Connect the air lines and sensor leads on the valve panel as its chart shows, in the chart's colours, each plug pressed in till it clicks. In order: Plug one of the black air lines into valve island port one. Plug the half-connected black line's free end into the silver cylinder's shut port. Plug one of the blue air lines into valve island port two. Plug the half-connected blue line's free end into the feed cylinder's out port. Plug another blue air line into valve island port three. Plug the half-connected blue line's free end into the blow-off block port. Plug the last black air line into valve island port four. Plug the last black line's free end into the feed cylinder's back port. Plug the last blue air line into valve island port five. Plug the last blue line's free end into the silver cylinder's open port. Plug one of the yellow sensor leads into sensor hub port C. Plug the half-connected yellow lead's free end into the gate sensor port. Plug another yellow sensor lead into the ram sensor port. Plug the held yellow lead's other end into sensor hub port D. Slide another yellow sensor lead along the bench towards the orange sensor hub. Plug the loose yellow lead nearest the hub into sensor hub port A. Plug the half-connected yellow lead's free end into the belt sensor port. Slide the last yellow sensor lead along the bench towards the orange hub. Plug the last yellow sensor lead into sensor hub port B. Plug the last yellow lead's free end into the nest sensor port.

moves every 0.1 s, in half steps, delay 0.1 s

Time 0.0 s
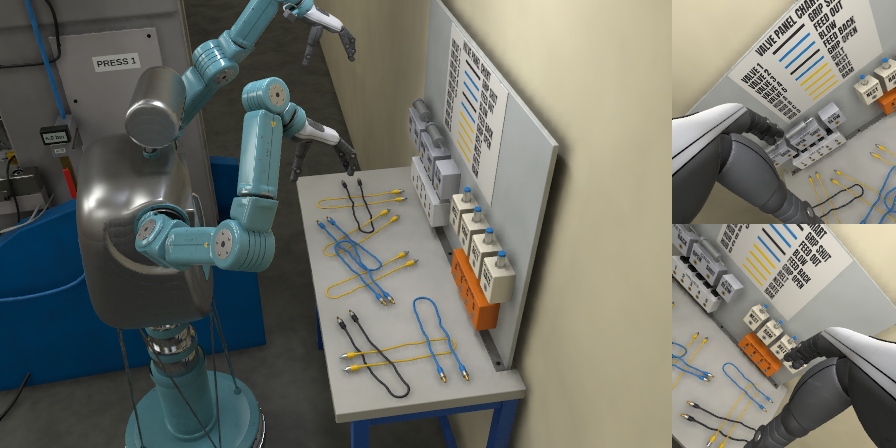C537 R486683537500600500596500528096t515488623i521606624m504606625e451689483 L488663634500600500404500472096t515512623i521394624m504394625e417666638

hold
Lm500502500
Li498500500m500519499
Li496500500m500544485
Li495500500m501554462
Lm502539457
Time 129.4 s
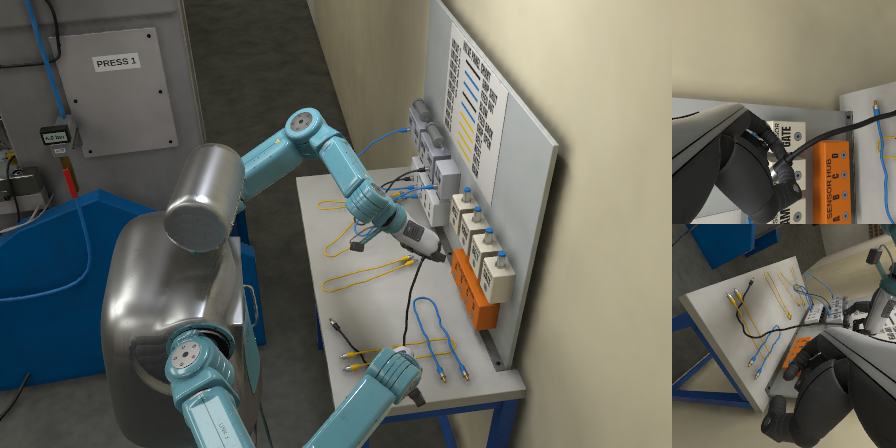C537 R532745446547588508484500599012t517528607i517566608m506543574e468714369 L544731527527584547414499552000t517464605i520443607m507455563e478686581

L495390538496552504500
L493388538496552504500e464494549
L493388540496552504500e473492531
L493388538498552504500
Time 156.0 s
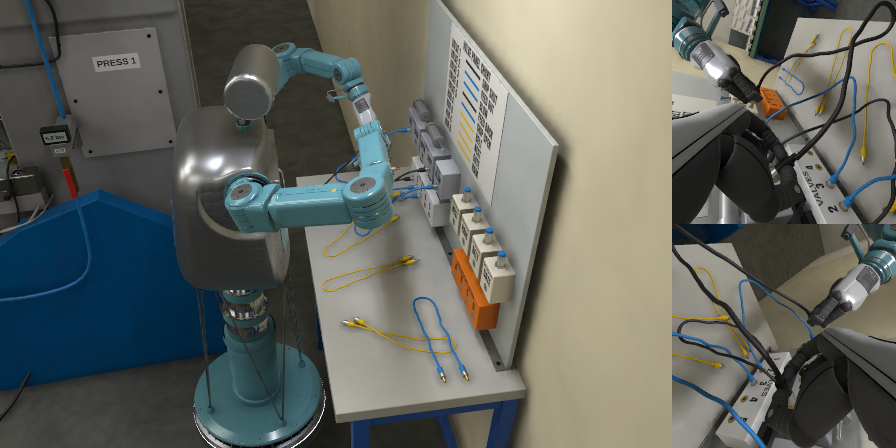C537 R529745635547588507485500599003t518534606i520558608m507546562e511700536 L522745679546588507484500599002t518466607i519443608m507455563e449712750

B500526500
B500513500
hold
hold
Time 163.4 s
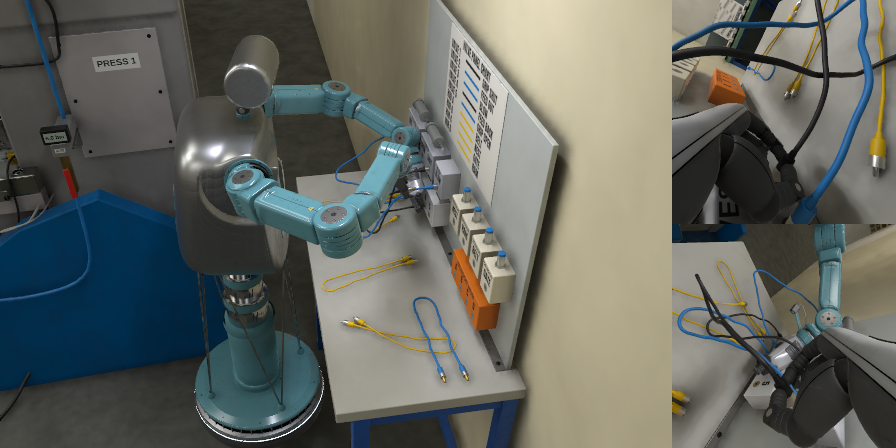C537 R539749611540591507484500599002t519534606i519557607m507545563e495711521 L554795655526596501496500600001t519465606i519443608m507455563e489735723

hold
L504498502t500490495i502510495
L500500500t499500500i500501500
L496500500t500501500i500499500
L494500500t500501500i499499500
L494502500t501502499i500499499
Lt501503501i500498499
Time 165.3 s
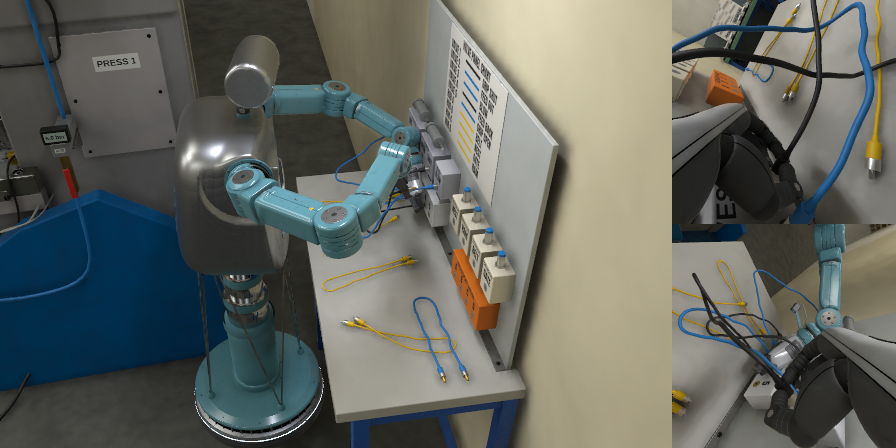C537 R539749611540591507484500599002t518534606i519557607m507545563e495711521 L553795655524597501496500600000t519463605i518441606m506457570e489735723

Li503515492m500500497
hold
Lm500500497
hold
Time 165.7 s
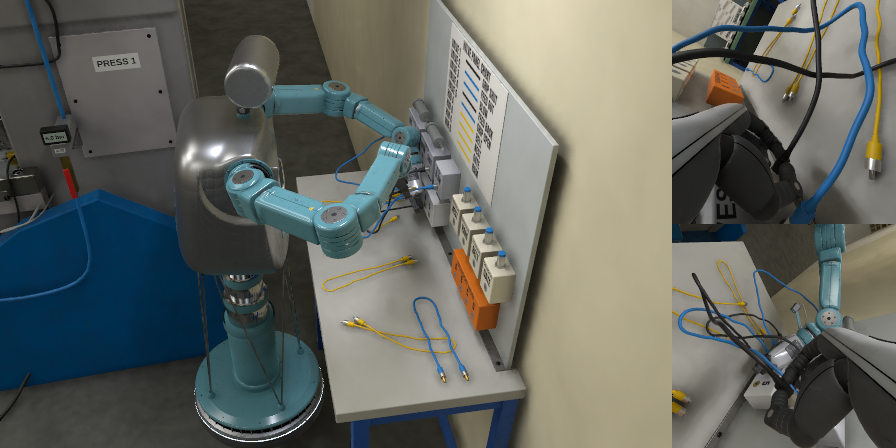C537 R539749611540591507484500599002t518534606i519557607m507545563e495711521 L553795655524597501496500600000t519463605i519441607m506457566e489735723

hold
L502498500500498500500t501485491m500499498
L506496502500494500500
L512496504500494500500
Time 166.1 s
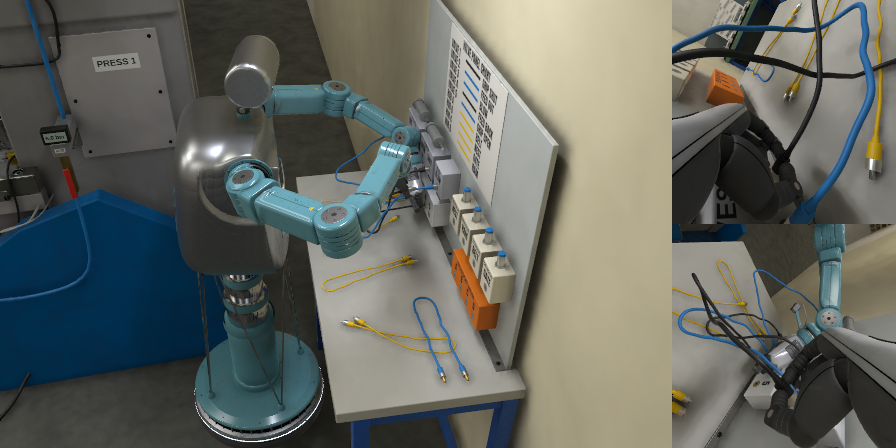C537 R539749611540591507484500599002t518534606i519557607m507545563e495711521 L553795655524597501495500600000t519463605i519441607m507456564e489735723

L520496507500496500500
L526498511
L532498513
L531496517
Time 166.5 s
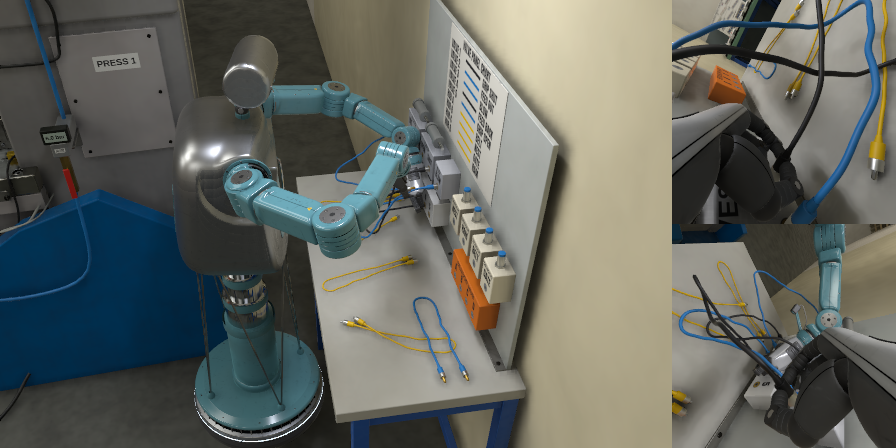C537 R538749611540591507485500599002t518534606i519557607m507545563e495711521 L554795655525597502494500600000t520463605i519441607m507456563e489735723

L527492517
L523494519
L521498521
L521496517
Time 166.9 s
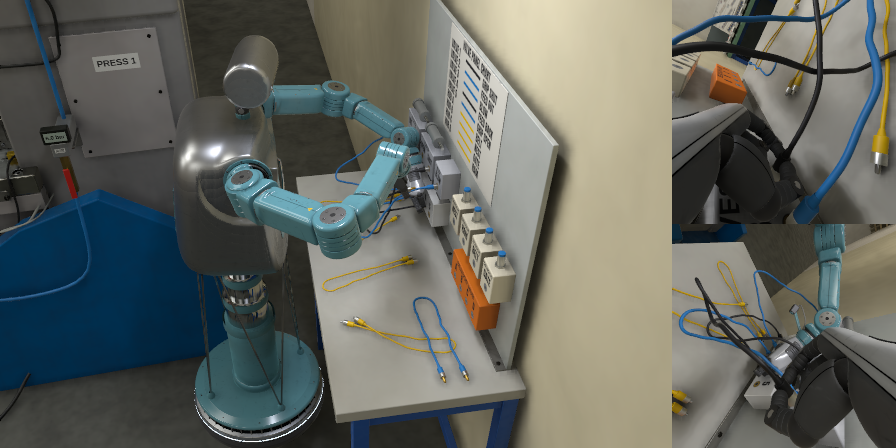C537 R539749611540591507485500599002t518534606i519557607m507545563e495711521 L555795655528596502493500600000t520463605i519441607m507456563e489735723

L522494509
L514494505
L502494500
L498494500
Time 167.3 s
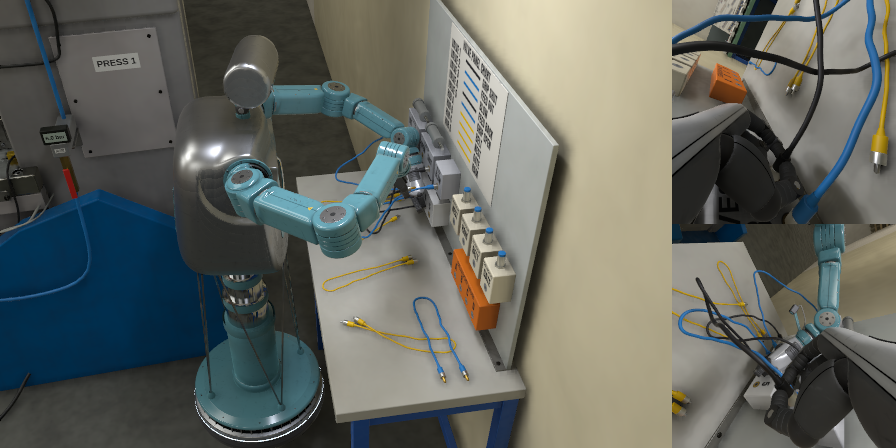C537 R539749611540591507484500599002t518534606i519557607m507545563e495711521 L555795655528596502493500600000t520463605i519441607m507456563e489735723

hold
L502494500
hold
hold
hold
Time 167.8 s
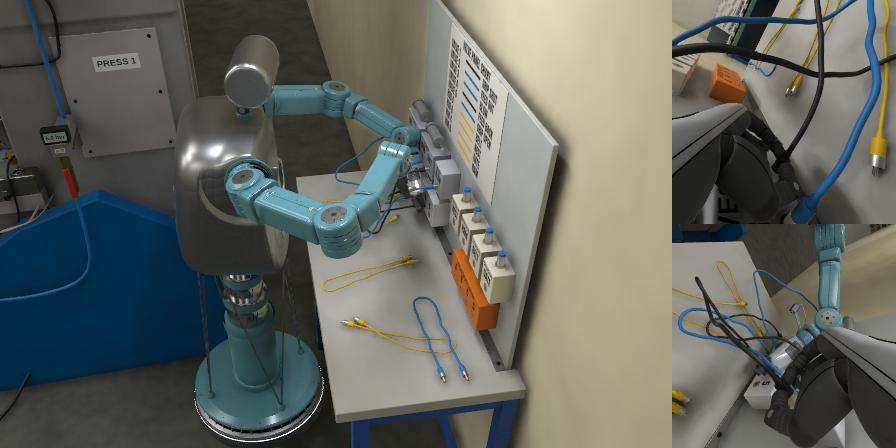C537 R539749611540591507484500599002t518534606i519557607m507545563e495711521 L554795655526597502492500600000t518463605i519441607m507456563e489735723

L502498500t501491495i502510495
L498496500t500498499i500502499
L478476499t500501500i500499500e497478514
L456450500t500501500e489458536
L441428518t500502501i500499499
Rt500508496 L443418538t500506501i499495500m500501504
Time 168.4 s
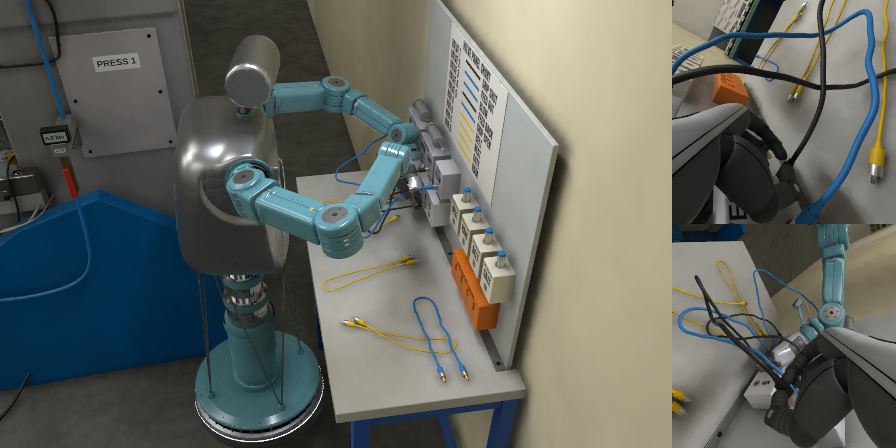C537 R539749611540591507484500599002t518534606i519557607m507545563e495711521 L550790655525597502493500600001t518464605i519440607m507456563e488731727

L450412550t500507501m500500506
R500500506 L456408550500500500500i499496501m500500507
R497502532 L467398535500498496500m500500506e467444539
R496504566 L477394521500498494500m500500505
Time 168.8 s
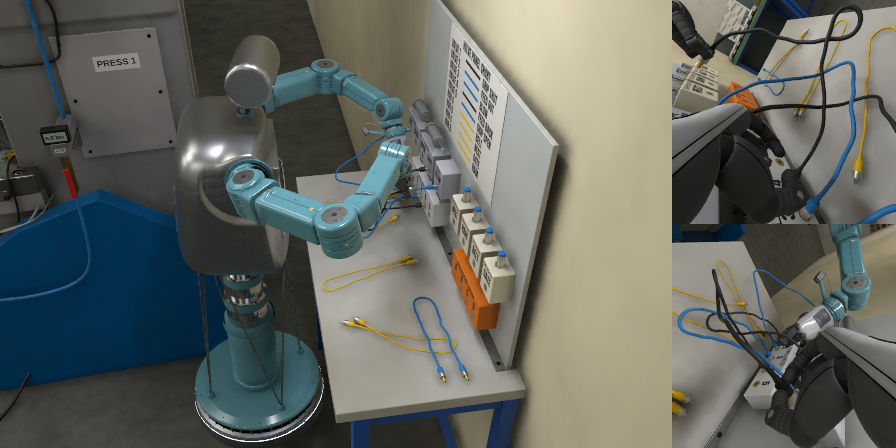C537 R539749612540591507484500599002t518534606i519558607m507545563e495711521 L540772664525597502493500600010t518471606i518435607m507456569e480721740

R495508592498498500500 L481400531502498492500
R494510606t501508496i502493496e553482584 L474416551502496490500t499501500
R494508612500498500500e549480592 L463444577500496488500
R492506612t501510495i502491495e542484596 L456472594500498490500m500500501
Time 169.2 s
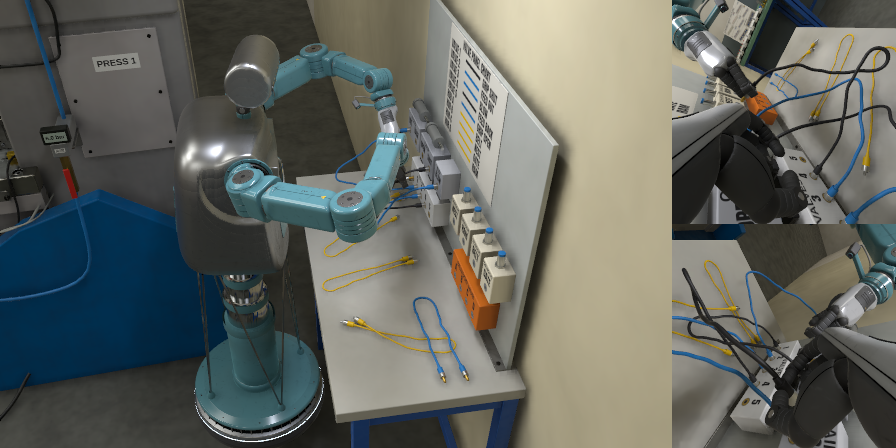C537 R538751629540592506484501599002t517534606i519558607m507545563e504708534 L535752671531595503490500600012t518472606i517434608m507456574e473712747

R494508612502498500500t501512494i501490494e536490597 L454488604502498492500
R494508612t502514493i501488493 L454492604502498492500
R494508612500498500500t502515492i502486492 L454494604502498492500
R492508612500498500500t502516491i502485491 L454494604500496492500e401512538
